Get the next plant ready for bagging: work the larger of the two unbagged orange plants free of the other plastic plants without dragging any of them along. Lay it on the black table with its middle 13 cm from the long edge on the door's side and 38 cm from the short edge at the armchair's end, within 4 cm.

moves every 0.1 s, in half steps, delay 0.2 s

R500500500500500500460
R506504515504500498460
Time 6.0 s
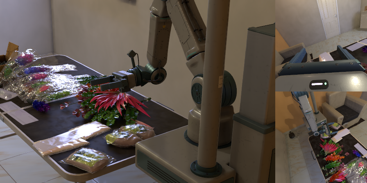C523 R464654630408508460463520591110e528566631

R514510537509502492460
R527520567518504484460
R537526590526506480460
R543530607530508478500
R546534613530508475500
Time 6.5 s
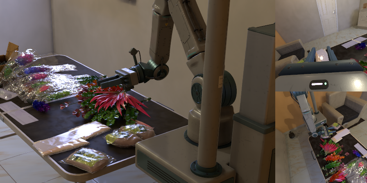C523 R468657639409518463465515593028e530565631

R546534613531508473500
R548534614531508473500
R548532617533508475500
R548532617533508475500
R547530615531508473500
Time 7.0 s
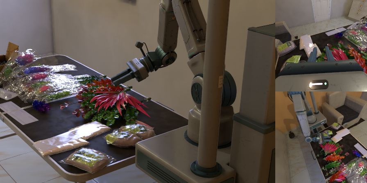C523 R479665667413545477473496596028e533565633

R548530614530508475500e489518517
R548530614530508475500
R546530613531508476500
R542526602527508478500
R536522581522506482500
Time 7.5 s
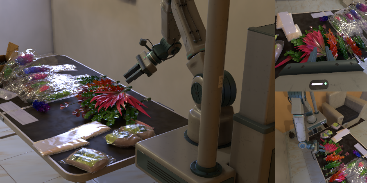C523 R491672696425566497476476594028e532569638

R522514550514504488500
R508506522
R501500506503502500500
hold
hold
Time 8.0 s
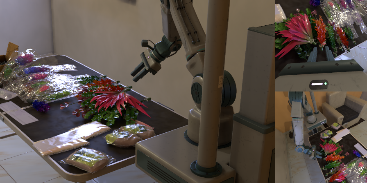C523 R498676711432573509476466591028e531574642

hold
R498504499
R493518502500502500500
R487536507500504500500
R480550512501506498500
R477554513501506498500
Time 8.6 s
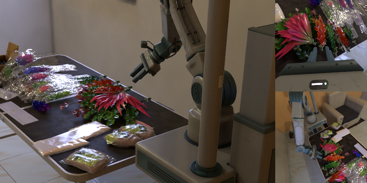C523 R497678711432573510477466591028e531574642

R479548511500504500500
R483540509
R487532510
R489524507
R493514505
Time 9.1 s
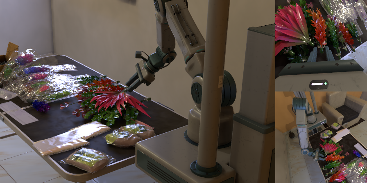C523 R492689714433573512480466592028e528582647

R499506502
hold
hold
hold
R500498500500500500472
hold
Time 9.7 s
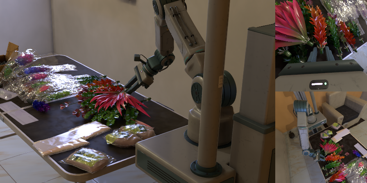C523 R491692715433573513480466592028e527585649

hold
hold
hold
hold
R500488500
R500476500
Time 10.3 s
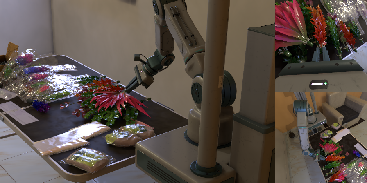C523 R491692715433573513480466592009e527585649

R500466500e495482483
R500464500
R500460500
R500454500
R500444500
